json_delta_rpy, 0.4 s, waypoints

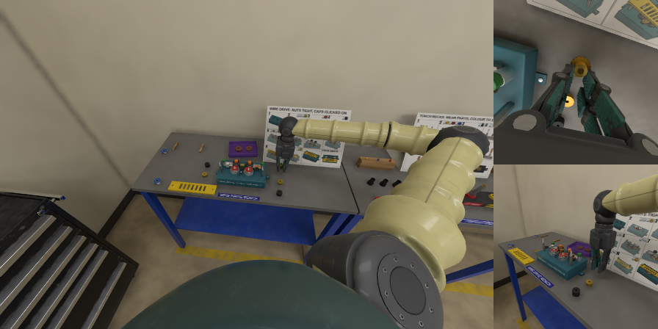R 530 -550 61, 0 0 -100, -67 -74 0, 17. Base. Head -35 45. Camera 117 -48 702, 58 -40 -71, -57 -82 0

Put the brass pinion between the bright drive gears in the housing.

{"arm": {"position": {"x": 9.6, "y": 32.5, "z": 77.2}, "rotation": {"roll": -0.1, "pitch": 0.1, "yaw": 0.0}, "grip": 0.08}}
